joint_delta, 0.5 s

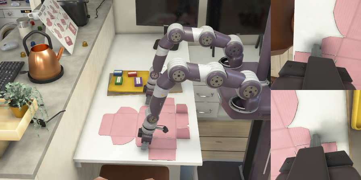R joints -1 67 3 92 1 6 0, 524 -175 17, 21 -1 -98, 0 -100 1, 0. L joints 3 69 -2 95 6 6 -9, 524 222 17, 21 -1 -98, 0 -100 1, 0. Torso joints 711. Base. Camera 410 1380 1164, 10 -82 -56, -100 -8 -5

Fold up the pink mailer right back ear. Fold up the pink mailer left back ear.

R485510504487469498545500 L484516492490459503556501 B500500500
